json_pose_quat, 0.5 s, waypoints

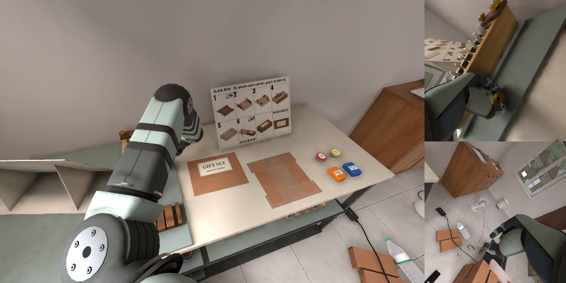R 688 -418 214, 9 -5 -100, 89 -44 10, 6, tips 13 26 105, 13 52 106, 5 37 62, -8 34 55. L 351 550 27, 0 0 -100, 71 -71 0, 22, tips 13 -22 104, 20 -56 106, 6 -58 105, -8 -34 52. Base. Head 42 45. Camera 116 55 683, 52 48 -71, 68 -74 0
{"right": {"position": [0.688, -0.418, 0.214], "rotation": [0.044, 0.849, 0.526, 0.024], "gripper": 0.006, "thumb": [0.013, 0.026, 0.105], "index": [0.013, 0.052, 0.106], "middle": [0.005, 0.037, 0.062], "ring": [-0.008, 0.034, 0.055]}, "left": {"position": [0.351, 0.550, 0.027], "rotation": [0.001, 0.924, 0.382, -0.001], "gripper": 0.022, "thumb": [0.013, -0.022, 0.104], "index": [0.020, -0.056, 0.106], "middle": [0.006, -0.058, 0.105], "ring": [-0.008, -0.034, 0.052]}, "base": [0.000, 0.000, 0.000], "head": [0.741, 0.783]}

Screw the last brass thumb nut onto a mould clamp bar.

{"right": {"thumb": [0.012, 0.025, 0.104], "index": [0.013, 0.053, 0.105]}, "left": {"position": [0.353, 0.551, 0.036], "rotation": [0.001, 0.919, 0.394, -0.001], "gripper": 0.007, "thumb": [0.013, -0.035, 0.101], "index": [0.019, -0.049, 0.104], "middle": [0.005, -0.051, 0.103], "ring": [-0.008, -0.034, 0.049]}, "head": [0.739, 0.784]}
